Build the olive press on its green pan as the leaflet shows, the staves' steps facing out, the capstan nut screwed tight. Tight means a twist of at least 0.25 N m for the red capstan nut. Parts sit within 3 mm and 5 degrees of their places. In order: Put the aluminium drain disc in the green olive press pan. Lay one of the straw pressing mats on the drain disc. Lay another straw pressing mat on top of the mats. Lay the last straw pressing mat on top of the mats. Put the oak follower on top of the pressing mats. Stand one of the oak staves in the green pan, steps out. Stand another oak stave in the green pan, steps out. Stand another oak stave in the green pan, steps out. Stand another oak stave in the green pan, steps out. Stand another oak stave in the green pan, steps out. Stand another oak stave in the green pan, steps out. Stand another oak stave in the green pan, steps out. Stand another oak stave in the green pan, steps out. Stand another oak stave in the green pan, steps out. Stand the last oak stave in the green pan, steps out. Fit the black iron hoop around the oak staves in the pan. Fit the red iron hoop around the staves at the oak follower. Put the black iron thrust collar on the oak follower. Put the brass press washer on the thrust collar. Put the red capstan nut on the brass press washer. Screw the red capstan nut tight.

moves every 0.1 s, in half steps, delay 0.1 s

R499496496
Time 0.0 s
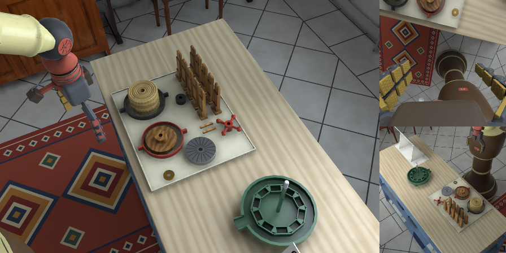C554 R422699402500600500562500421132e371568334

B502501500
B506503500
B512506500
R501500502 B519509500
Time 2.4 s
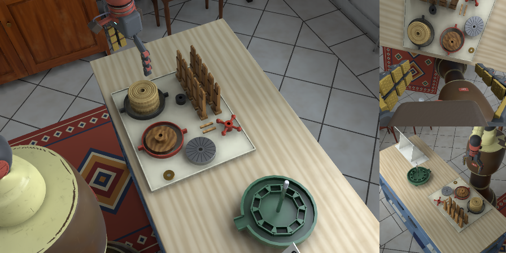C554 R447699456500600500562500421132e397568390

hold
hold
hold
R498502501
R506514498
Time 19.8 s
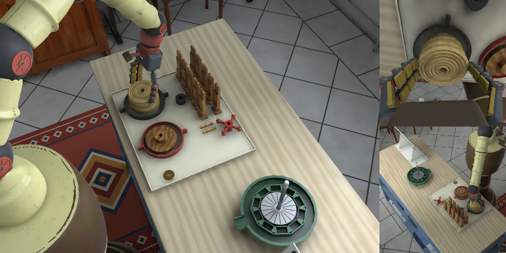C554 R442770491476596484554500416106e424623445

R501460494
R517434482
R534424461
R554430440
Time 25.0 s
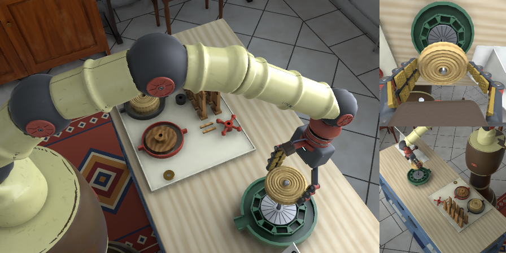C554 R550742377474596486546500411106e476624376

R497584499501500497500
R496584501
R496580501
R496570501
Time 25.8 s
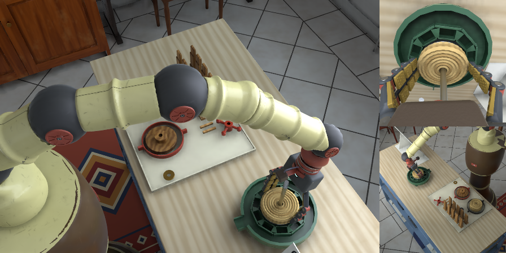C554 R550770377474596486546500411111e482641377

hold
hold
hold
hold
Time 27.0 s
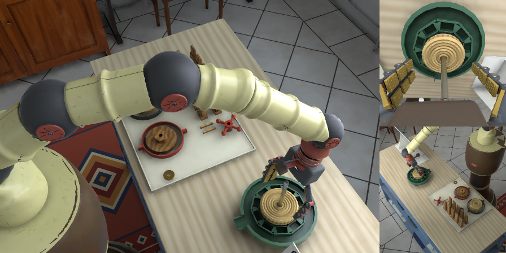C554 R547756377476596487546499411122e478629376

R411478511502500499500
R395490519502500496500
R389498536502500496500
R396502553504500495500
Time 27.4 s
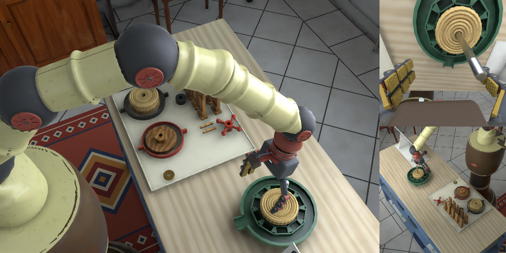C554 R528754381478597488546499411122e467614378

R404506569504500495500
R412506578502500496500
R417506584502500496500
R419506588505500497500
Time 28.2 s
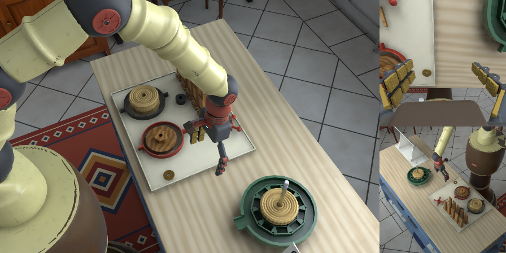C554 R494757415486599491546498411122e449602397

R430506597505500497500
R430506597507500496500
R432504596506500494500
R430504597504500495500
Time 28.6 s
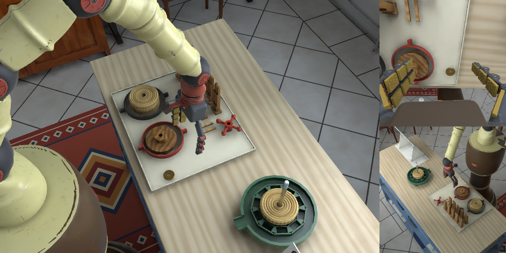C554 R478758437491599494546498411122e440601408

R431506599505500497500
R431508599505500497500
R430506597506500494500
R430506597506500494500
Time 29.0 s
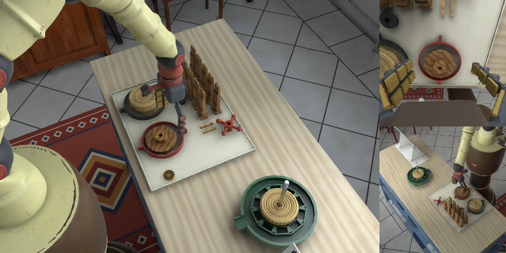C554 R466760455495600496546498411122e431602420

R430504597505500497500
R431506599505500497500
R432506600506500494500
R432510596
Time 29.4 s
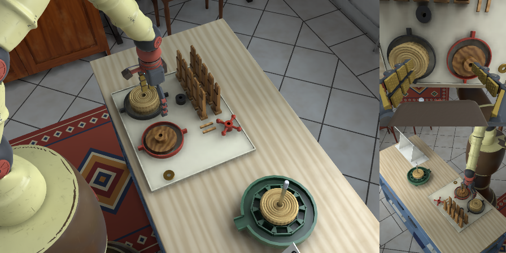C554 R452761475499600498546499411122e421605430

R438514587505498497500
R450520572
R468524545
R485524524
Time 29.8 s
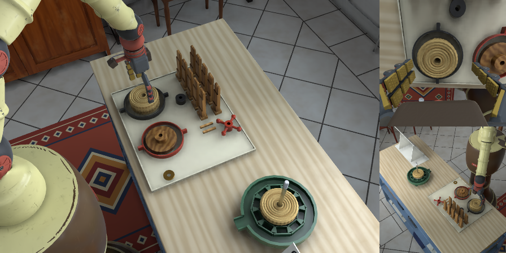C554 R442765489501600499546499411122e415610439

R494516509
hold
hold
hold
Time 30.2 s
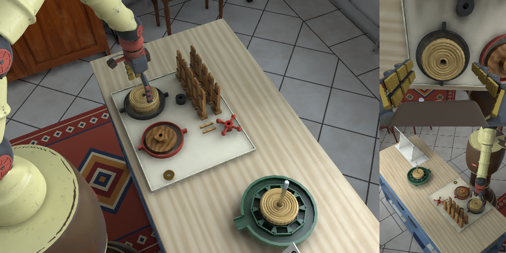C554 R441767490500600500546500411122e415611440

hold
hold
R500500500
hold
hold
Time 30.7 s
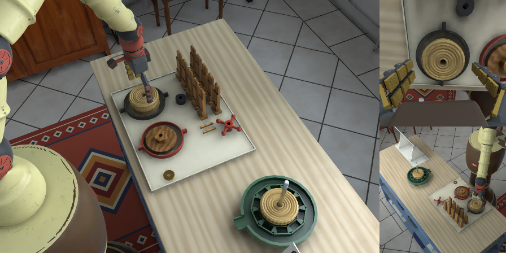C554 R441768490500600500546500411122e415611440

R498500501
hold
R497502499
R496516501
R496534501500500500474
R497540502
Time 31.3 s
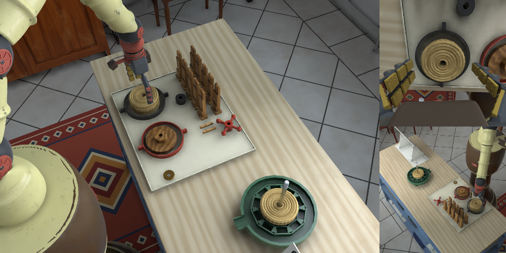C554 R441771490500600500546500411122e416614441

R498532501
R498518501
hold
hold
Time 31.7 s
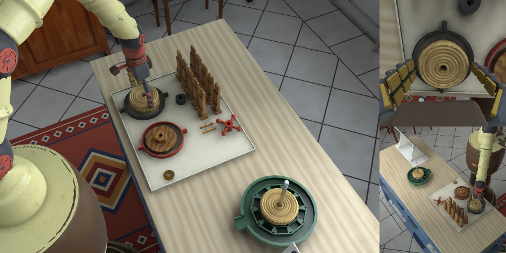C554 R441776490500600500546500411112e417617443

hold
hold
hold
R499482498
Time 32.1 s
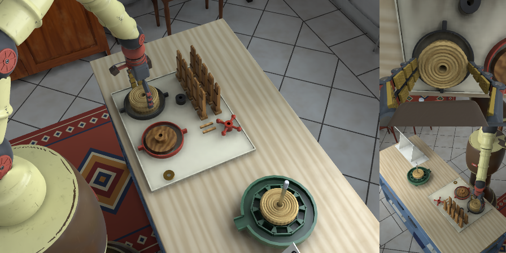C554 R441776490500600500546500411107e416617443

R503464493
R522446476
R543442452499502498500
R564442431
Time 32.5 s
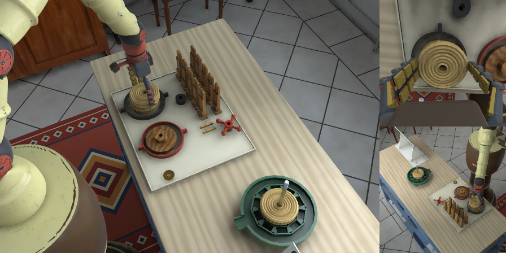C554 R448765483501600501546500411107e418610437

R577444417498502501500
R584450410498502501500
R586454409
R583456408496504498500
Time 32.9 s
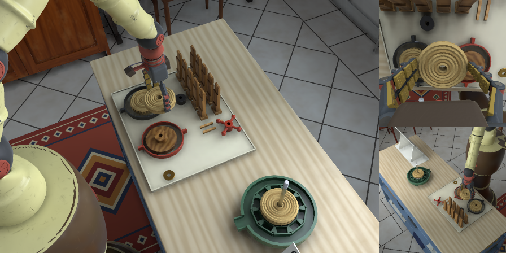C554 R463756467500600501545501411107e426601423

R583456408
R583456408499502498500
R586456409499502498500
R588456408
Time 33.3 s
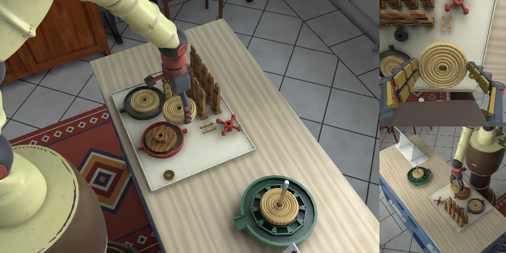C554 R481748448500600501543501410107e432595409

R588456408497502499500
R585456407497504499500
R585456407
R586456409
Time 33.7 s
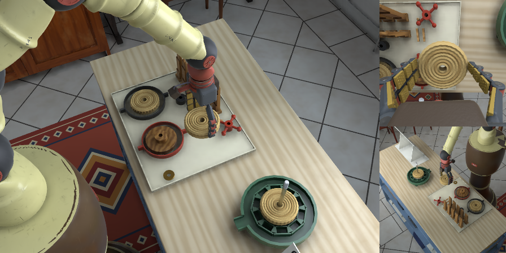C554 R499739429500600501542501409107e437592396

R586456409499502498500
R585456407
R585456407497504499500
R586456409
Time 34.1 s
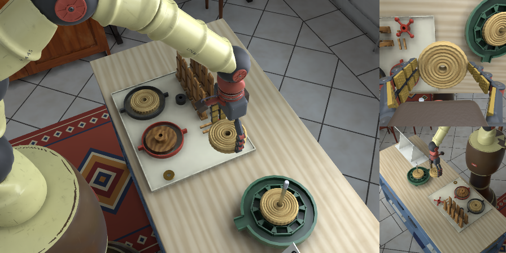C554 R519730407499600501540501408107e443591386

R588456408499502498500
R587460406499502498500
R585462407
R579472413499502498500
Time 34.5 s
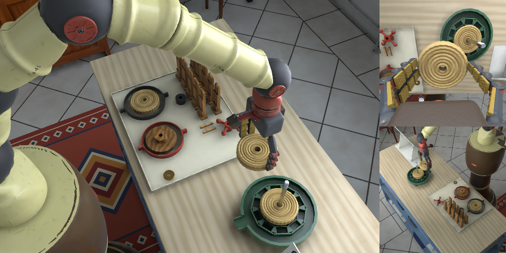C554 R535723390499600501539501408107e450593376

R573484422499502498500
R555506442
R537520461
R516528480
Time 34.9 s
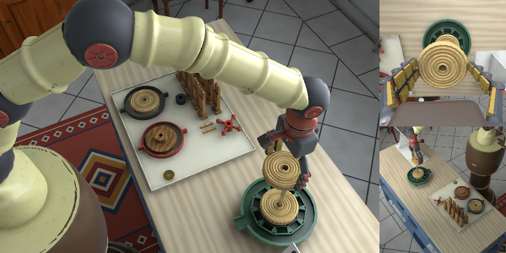C554 R548724377499600501538501408107e458600371

R503522493
R497512499
hold
hold
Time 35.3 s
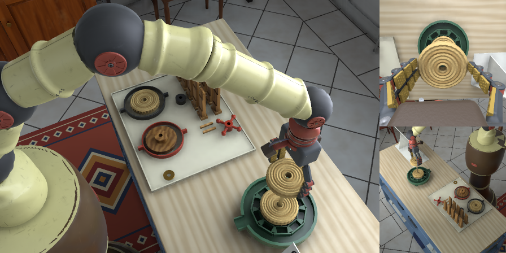C554 R549727376500600500538500408107e459601370

R496498501
Re518504495
R497504499
R498510501
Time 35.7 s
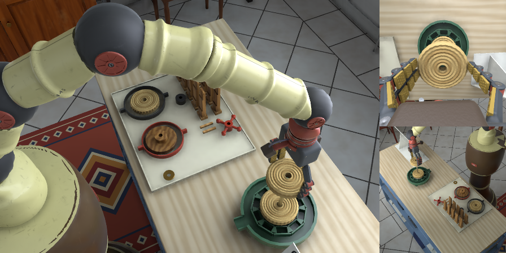C554 R549727376500600500538500408107e460601370

R497516499
R497518499
R497526499
R497540502
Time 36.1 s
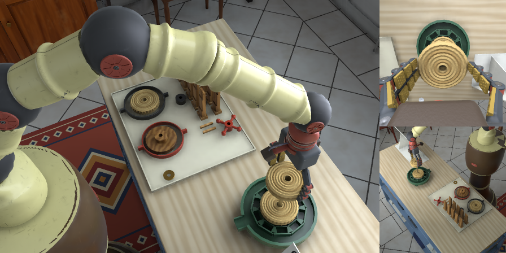C554 R549732376500600500538500408107e462603370

R497562502
R496580501
R497588499
R497586499
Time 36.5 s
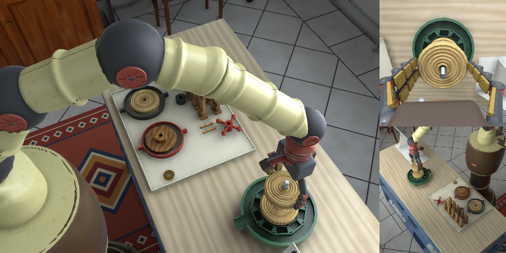C554 R549748376499600500538501408107e467612371

R496574501
R496560501499500498515
R496538501
R496524501
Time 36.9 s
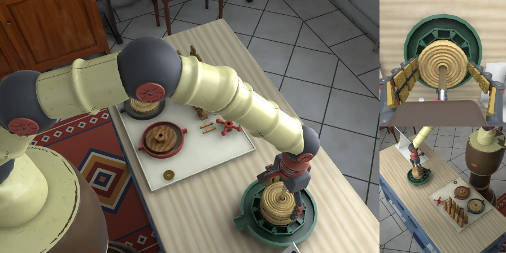C554 R549762376499600500538500408107e472620371

R498508501
hold
hold
hold
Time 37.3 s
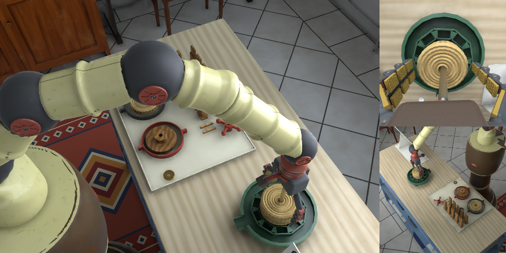C554 R549763376500600500538500408122e472621371

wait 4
R494496499
hold
hold
hold
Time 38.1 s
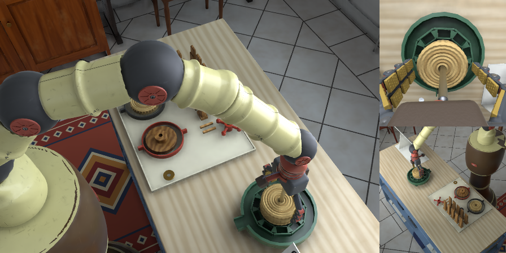C554 R549763376500600500538500408122e472621371

R498476501
R493456504
R475442517502498499500
R446446531500496500500
R420458553500492500500
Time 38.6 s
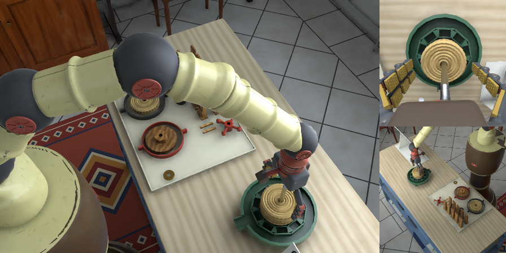C554 R544754379500600500540500408122e466612373

R397476569500488500500
R385496577498488501500
R384506578498488501500
R385516579501486502500
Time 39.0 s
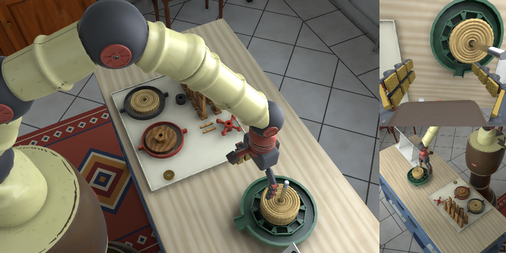C554 R525751392501600499546499411122e455602381

R386518581501486502500
R388518584501486502500
R390518588501486502500
R392518591501486502500
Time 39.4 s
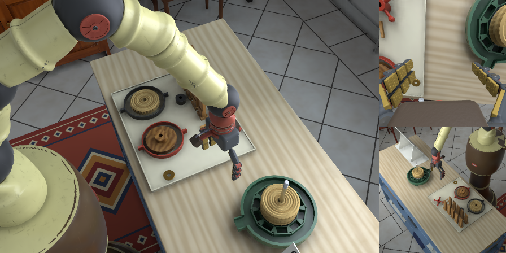C554 R499755411501600499556499417122e446598392

R397518595501486502500
R401518600501486502500
R405518602501486502500
R410518606501486502500
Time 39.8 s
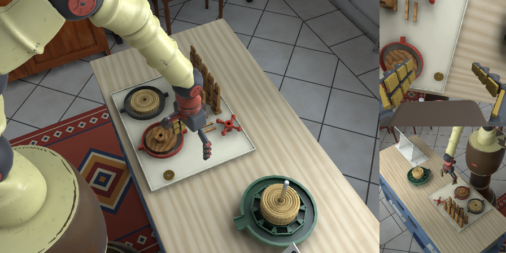C554 R482759429501600499563498422122e437598405

R413518611501486502500
R418518615504486502500
R422518617504486502500
R426518619503486501500
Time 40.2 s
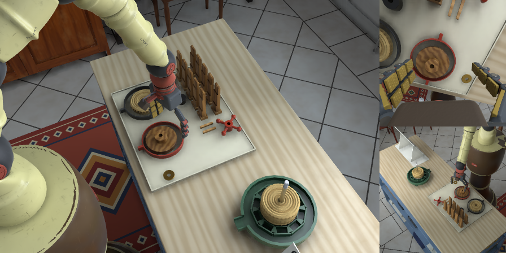C554 R464763451501600499570499429122e428602420

R428518623503486501500
R427518621501486502500
R430520614501488502500
R440524600503490501500
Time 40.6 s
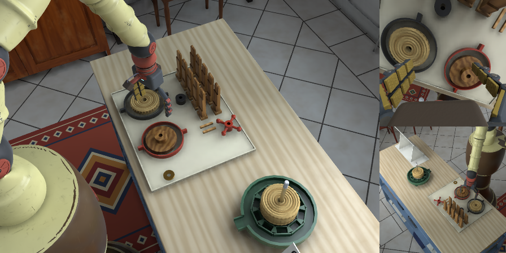C554 R448767478501600498578498437122e419609435

R452526580504494502500
R471528550
R488526525
R496518508
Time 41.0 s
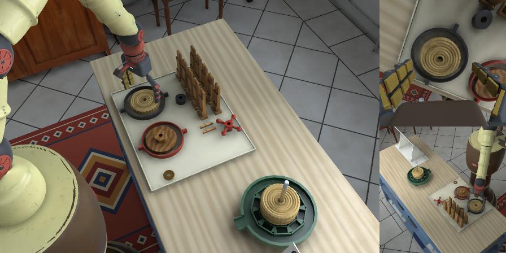C554 R441772489501600499579499439122e416616442

hold
hold
hold
R497518502
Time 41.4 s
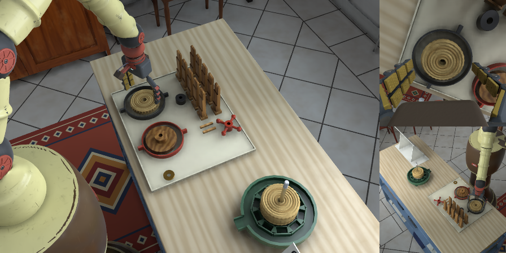C554 R441774490500600500579500439122e416616442

R497534502500500500474
R497542502
R499532503
R498518501
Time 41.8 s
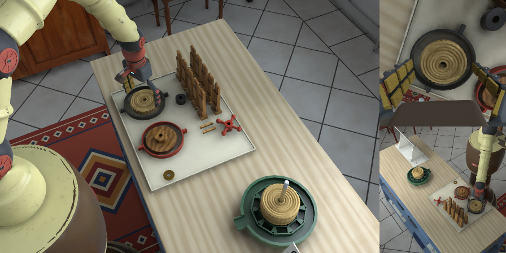C554 R441781490500600500579500439121e417622445

hold
Re504488507
hold
hold
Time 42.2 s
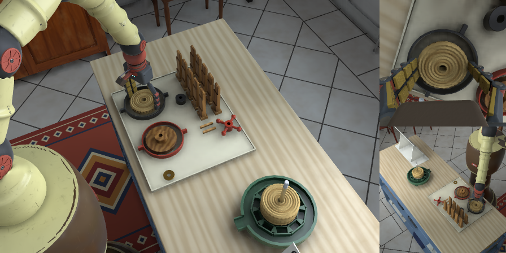C554 R441782490500600500579500439107e418622446

hold
hold
hold
R499480498
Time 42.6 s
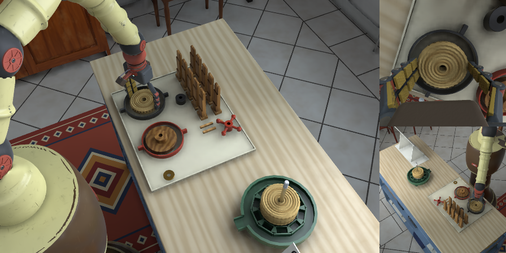C554 R441782490500600500579500439107e418622446

R503462493
R522444476
R543440452
R564438431
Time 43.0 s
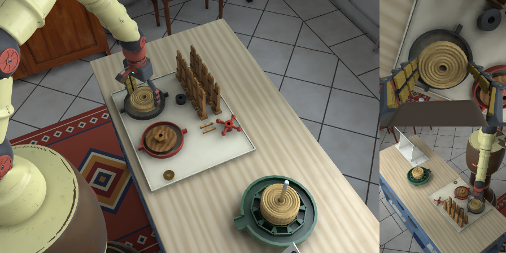C554 R444774487500600500579500439107e419614440

R577440417499502498500
R583444411499504498500
R583448408
R583452408497502499500
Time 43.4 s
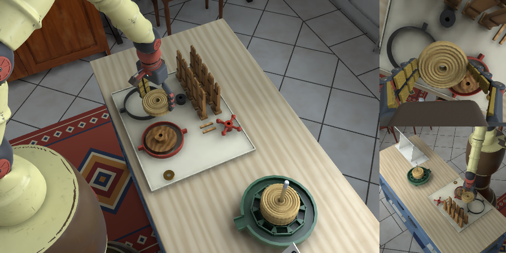C554 R463761467500600501578501438107e427603425

R583452408497502499500
R586452409497504499500
R586452409
R586450409
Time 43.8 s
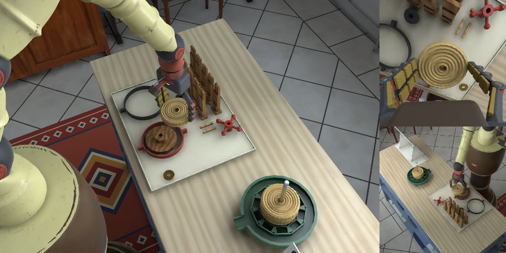C554 R478753450499600501577501436107e434597411

R585450407496502498500
R585450407
R586452409499504498500
R586452409
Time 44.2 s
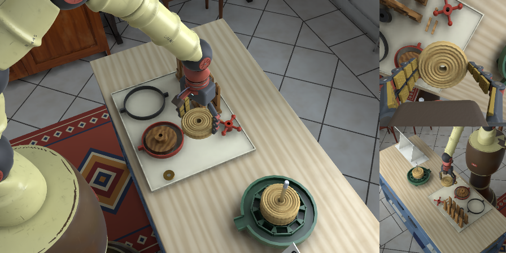C554 R496743431500600500577501436107e439593397

R586450409
R586450409497502499500
R586450409497504499500
R586450409
